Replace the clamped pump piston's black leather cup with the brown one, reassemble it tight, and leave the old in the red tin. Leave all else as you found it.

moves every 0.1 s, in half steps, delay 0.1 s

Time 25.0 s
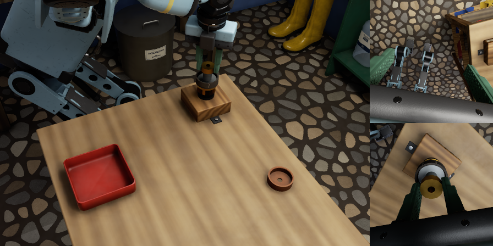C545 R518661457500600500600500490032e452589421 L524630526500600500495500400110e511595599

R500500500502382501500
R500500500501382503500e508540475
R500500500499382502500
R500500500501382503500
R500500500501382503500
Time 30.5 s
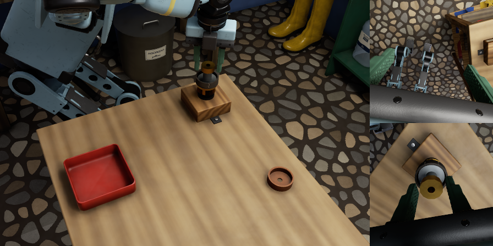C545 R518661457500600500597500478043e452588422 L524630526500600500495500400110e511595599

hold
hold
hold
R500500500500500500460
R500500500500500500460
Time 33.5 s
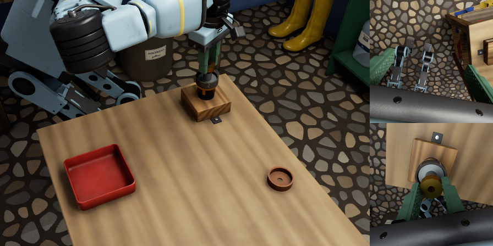C545 R518660457500600500447500415032e456610411 L524630526500600500495500400110e511595599

R501494498502382501500
R500494500502408501500
R500498500500454500500
R500498500
hold
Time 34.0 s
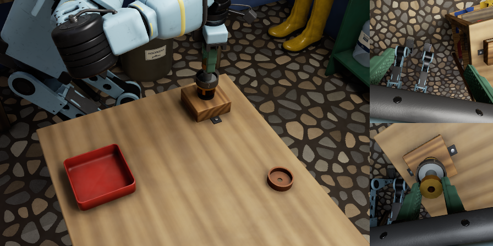C545 R518659457500600500519500402032e457612410 L524630526500600500495500400110e511595599

hold
R499494502
R499488497500504500500
R492482479500518500500
R485484455500536500500
R476510431500552500500
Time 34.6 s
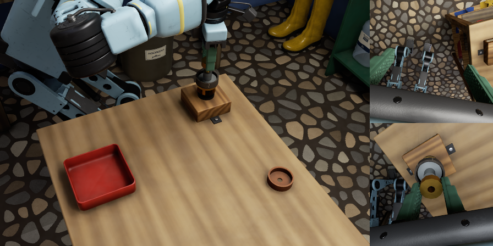C545 R517656454500600500510500400032e453613409 L524630526500600500495500400110e511595599

R470542417500562500500
R470566417499566502500
R474578424497566501500
R476588436498566499500
R480592445498564499500
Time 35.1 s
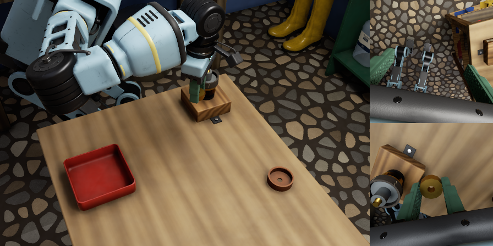C545 R510668435500600501459500409032e442630403 L524630526500600500495500400110e511595599

R484590459498560499500
R488580471498550499500
R494560486500530500500e481520500
R497538495500512500500
R501518498
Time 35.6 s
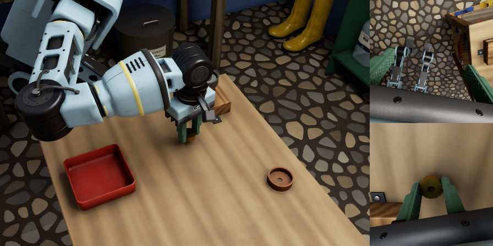C545 R506690425500600500421500438032e433646402 L524630526500600500495500400110e511595599

R500506500
hold
hold
R500500500500500500511
hold
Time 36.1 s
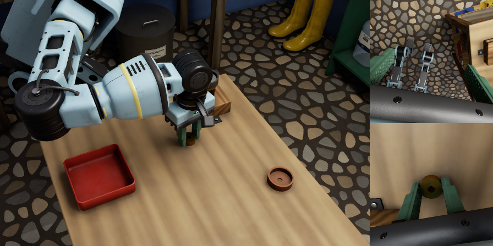C545 R506692425500600500421500439032e433646403 L524630526500600500495500400110e511595599

hold
hold
R500492500
R500476500
R503450509500494500500
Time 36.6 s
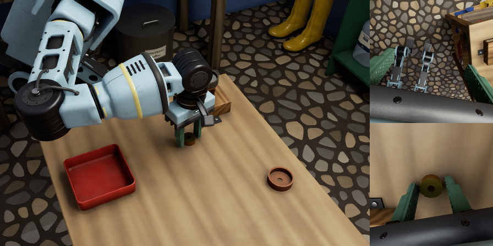C545 R506690425500600500421500439043e433645402 L524630526500600500495500400110e511595599

R509422524500482500500
R515408538500472500500
R520406550500468500500
R523410560499468502500
R523414566501470503500
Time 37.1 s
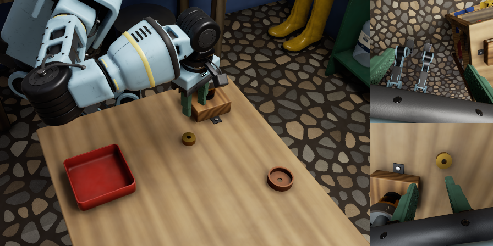C545 R510667436500600499437500422043e443630403 L524630526500600500495500400110e511595599

R526426576502470501500
R530442583500470500500
R526470576500472500500
R520506557502478501500
R512524533502486501500
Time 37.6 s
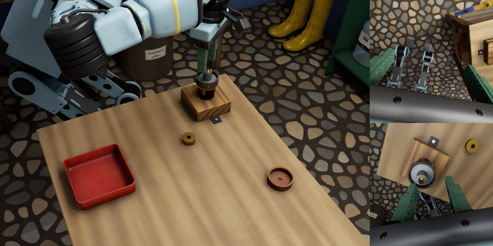C545 R516655454500600499458499409043e454612409 L524630526500600500495500400110e511595599

R506516514
R501504503501498498500
hold
hold
hold
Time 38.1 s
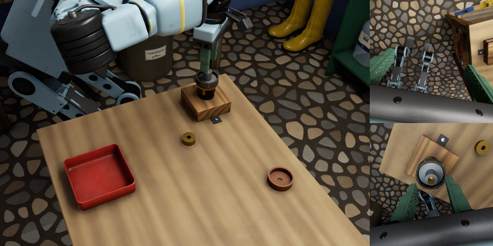C545 R518658457500600500462500408043e457610411 L524630526500600500495500400110e511595599

R500520500
R499540502e504522493
R499542502e504522493
R500530500
R500514500
hold
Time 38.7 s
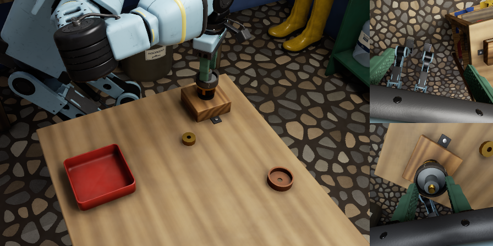C545 R518665457500600500462500408043e457614409 L524630526500600500495500400110e511595599

hold
R500500500500500500460
R500500500500500500460
R500500500500500500460
R500500500500500500471
hold
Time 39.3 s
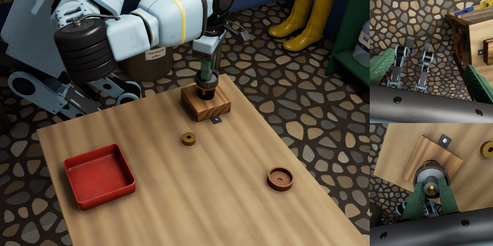C545 R518666457500600500462500408021e457614409 L524630526500600500495500400110e511595599

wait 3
R500480500
R501458498
R500442500
R501440498
R510450482
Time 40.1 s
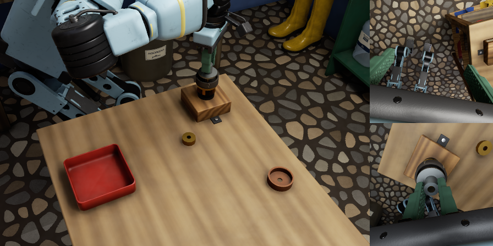C545 R518658457500600500462500408021e457611410 L524630526500600500495500400110e511595599

R520472462
R532510441
R538546426
R539570424
R537580430500500500500
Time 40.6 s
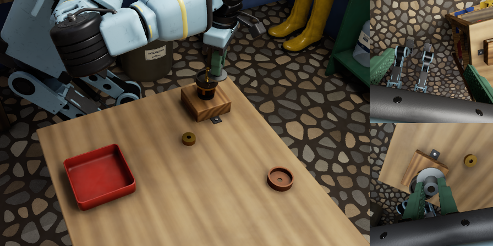C545 R525658444500600500462500408021e456614409 L524630526500600500495500400110e511595599

R533586435
R532590441
R526588452e512530495
R520580464
R511560480
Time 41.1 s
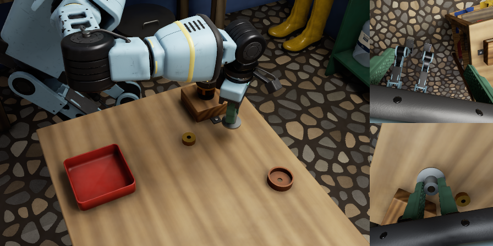C545 R533679429499600500462500408021e459620408 L524630526500600500495500400110e511595599

R504538493
R500520500
hold
hold
hold
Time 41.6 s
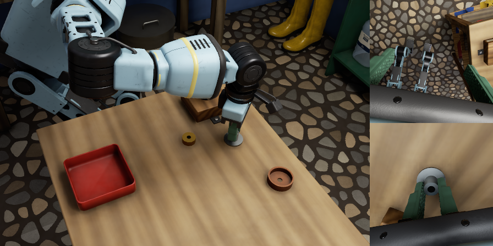C545 R534688426500600500462500408021e460622408 L524630526500600500495500400110e511595599

R498502499500500500515
hold
hold
hold
R502490501
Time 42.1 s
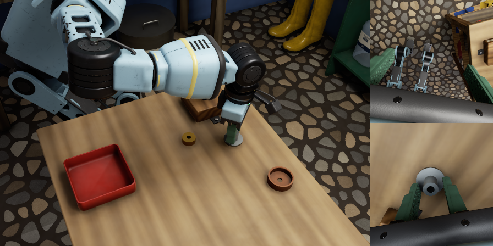C545 R534688426500600500462500408036e460623408 L524630526500600500495500400110e511595599

R502474501
R498456508500500500540
R489442522500500500540
R480432538500500500540
R473426550500500500530
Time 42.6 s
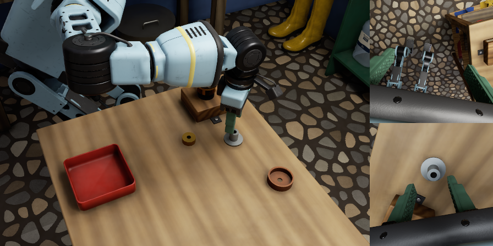C545 R532676431500600500462500408064e458619408 L524630526500600500495500400110e511595599

R468426559
R466428567e496480505
R465436571
R461446576
R463466570
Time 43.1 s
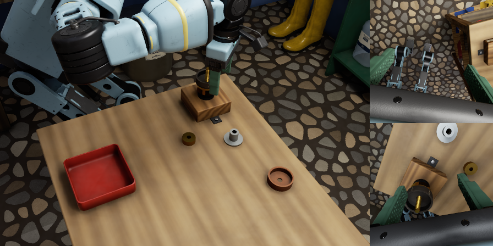C545 R523659446501600500462500408080e456615409 L524630526500600500495500400110e511595599

R469494557
R480508536
R493508517
R499502504
hold
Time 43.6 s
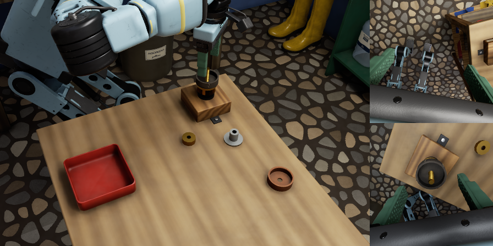C545 R518658457500600500462500408080e457611410 L524630526500600500495500400110e511595599

hold
R500532500
R500560500
R500562500
R500546500
R500524500
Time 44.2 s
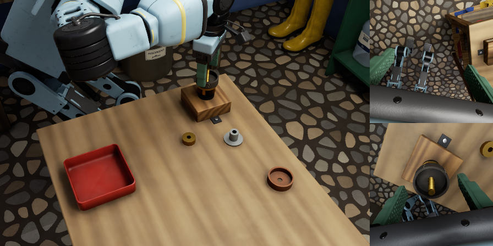C545 R518668457500600500462500408080e457614409 L524630526500600500495500400110e511595599

R500508500
hold
R498500499500500500460
R500500500500500500460
R500500500500500500460
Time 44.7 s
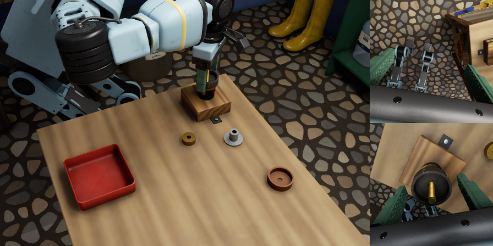C545 R518670457500600500462500408072e457615409 L524630526500600500495500400110e511595599

R500500500500500500460
R500500500500500500490
R500500500500500500490
R500500500500500500490
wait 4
R500474500
R500450500
R500438500
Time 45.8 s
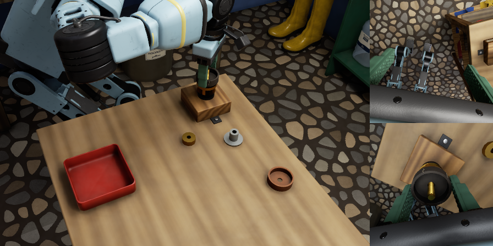C545 R518667457500600500462500408057e457614409 L524630526500600500495500400110e511595599

R499442497e499488504
R486458485500504500500
R469478467500508500500
R448494447500510500500
R433508432499514502500
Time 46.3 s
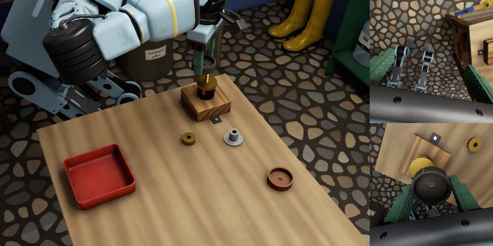C545 R511656451501600500457501409057e449617406 L524630526500600500495500400110e511595599

R429518427499514502500
R433520432499514502500
R456514454499510502500
R478508478
R490504491497502501500
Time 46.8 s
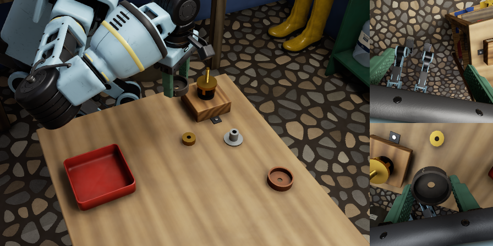C545 R498659437500600501449501414057e437637402 L524630526500600500495500400110e511595599

R492504493
R492504491500502500500
R492504491e487506500 Le499500502
R492504491500502500500e483498501 Le499500502
R490504491500502500500e481496500 Le499500502
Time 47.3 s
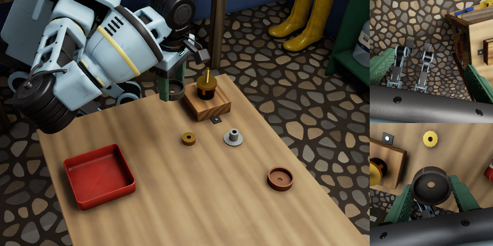C545 R495661435500600500448500415057e434640402 L524630526500600500495500400110e511595599

R489502488e482500498
R488502490500502500500e485504500
R492502491e490504499
R492502491500502500500e490504499
R490502491e490502499
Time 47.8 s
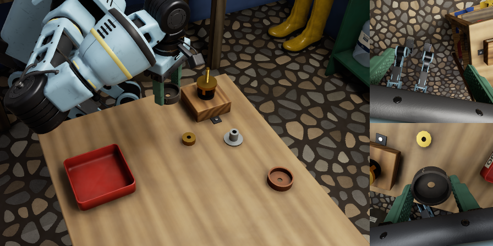C545 R493661432500600500446500416057e430641402 L524630526500600500495500400110e511595599

R490502491500502500500e487502500
R492504491
R492504491498502499500
R478508478500506500500e466508502
R452518453500510500500e432514510
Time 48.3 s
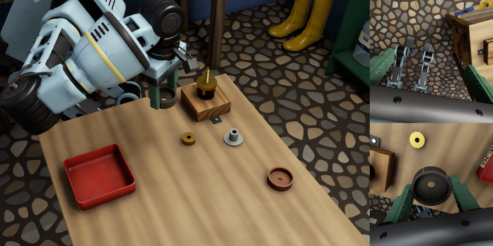C545 R490662429500600500444500417057e425642403 L524630526500600500495500400110e511595599

R433526432500514500500e408520519
R428528429500514500500e402510525
R430528429500514500500e402502532
R430530429497514501500e413504535
R430530429497514501500e421496538 Le500500500
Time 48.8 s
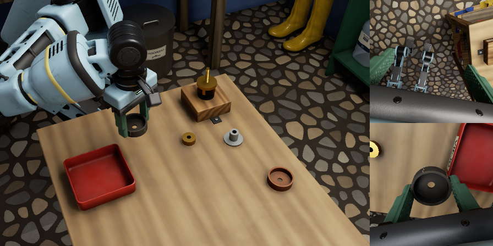C545 R471670410500600500434500425057e400645410 L524630526500600500495500400110e511595599

R432532430500514500500e429492538
R440530439500512500500
R453528451500510500500
R470520469497508501500
hold
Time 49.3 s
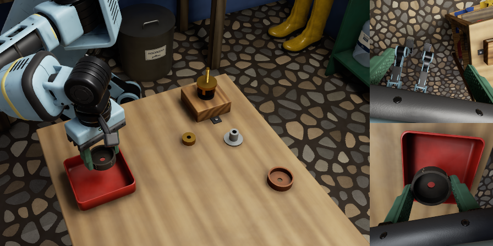C545 R457678396500600500426500432057e387645418 L524630526500600500495500400110e511595599

R498500499500500500500
hold
R500500500
R498518499
R496548499
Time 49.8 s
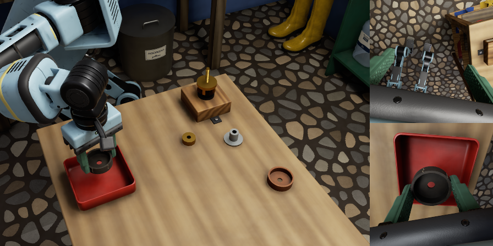C545 R457678395500600500426500432057e387645418 L524630526500600500495500400110e511595599

R494562498
R498556499
R500536500
R500516500
hold
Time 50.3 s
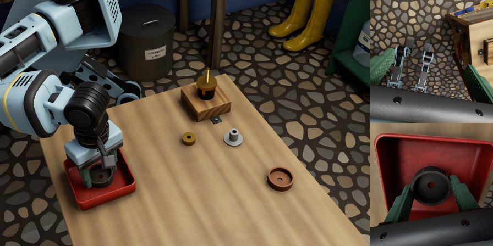C545 R456691395500600500426500432057e384647420 L524630526500600500495500400110e511595599

hold
hold
R500500500500500500511
hold
hold
hold
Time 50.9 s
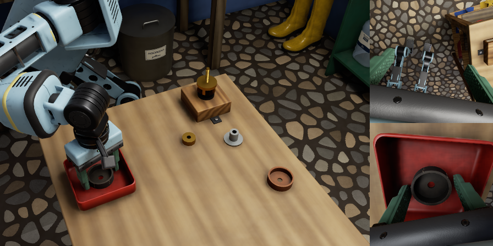C545 R456691395500600500426500432068e384648420 L524630526500600500495500400110e511595599

R500482500
R500452500
R513442500500500500512
R535454501
R563472501
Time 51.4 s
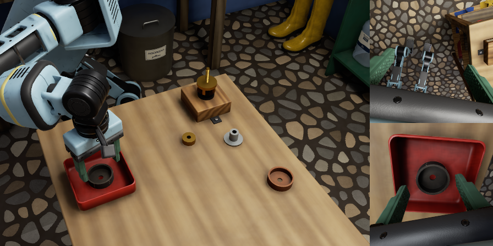C545 R459681395500600500426500432080e388646417 L524630526500600500495500400110e511595599

R588484501
R601492501e591478453
R605496500e593480458
R605498500e593482467
R605500500
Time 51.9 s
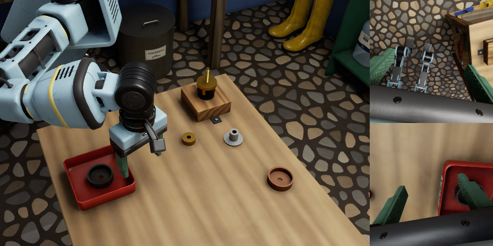C545 R483678395500600500426500432080e406642407 L524630526500600500495500400110e511595599

R604502502
R604502502
R605504500
R605504500
R605506500
